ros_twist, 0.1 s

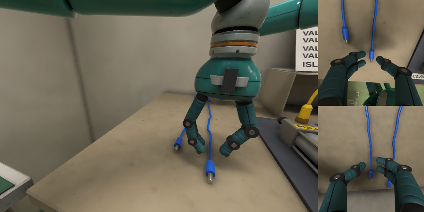R 584 -479 56, 7 -2 -100, 70 71 4, 24, tips 0 -21 145, 12 20 146, -12 20 146. L 320 -209 55, -2 6 -100, -71 -70 -2, 24, tips 0 21 146, 12 -20 147, -12 -20 147. Base. Head -25 20. Camera 186 -39 199, 85 -40 -34, -42 -91 0

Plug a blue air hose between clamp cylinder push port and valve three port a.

right_twist: {linear: {x: -0.006, y: 0.001, z: -0.001}, angular: {x: -0.01, y: -0.07, z: 0.00}}
right_gripper: {position: 0.024}
right_thumb: {thumb_x: 0.000, thumb_y: 0.000, thumb_z: 0.000}
right_index: {index_x: 0.000, index_y: 0.000, index_z: 0.000}
right_middle: {middle_x: 0.000, middle_y: 0.000, middle_z: 0.000}
left_twist: {linear: {x: 0.000, y: -0.007, z: -0.005}, angular: {x: 0.00, y: 0.00, z: 0.00}}
left_gripper: {position: 0.024}
left_thumb: {thumb_x: 0.000, thumb_y: 0.000, thumb_z: 0.000}
left_index: {index_x: 0.000, index_y: 0.000, index_z: 0.000}
left_middle: {middle_x: 0.000, middle_y: 0.000, middle_z: 0.000}
cmd_vel: {linear: {x: 0.000, y: 0.000}, angular: {z: 0.00}}
head: {pan: 0.00, tilt: 0.00}
